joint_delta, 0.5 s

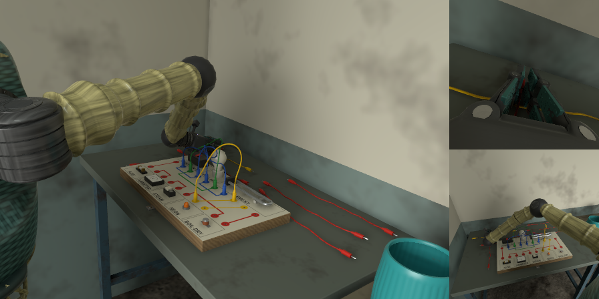R joints 99 6 41 70 -144 -67 -54, 1062 -79 30, 86 -41 -31, -43 -90 0, 10. Torso joints 574. Base. Camera -364 -817 566, 85 42 -33, 46 -89 5

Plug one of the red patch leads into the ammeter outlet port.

R581548562617660451432495 T502 B500500500
